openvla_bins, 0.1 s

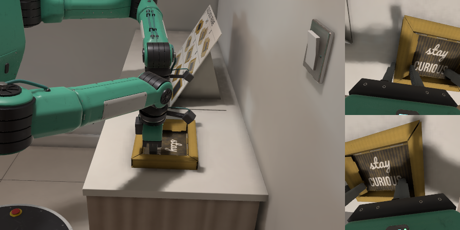R -52 102 1026, -3 77 63, -2 63 -77, 0. L -48 20 1151, -3 89 45, -1 45 -90, 40. Base. Camera 1389, 3 -88 -47

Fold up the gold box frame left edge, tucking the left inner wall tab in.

128 128 128 128 128 128 0 128 128 129 129 128 128 92 128 128 128
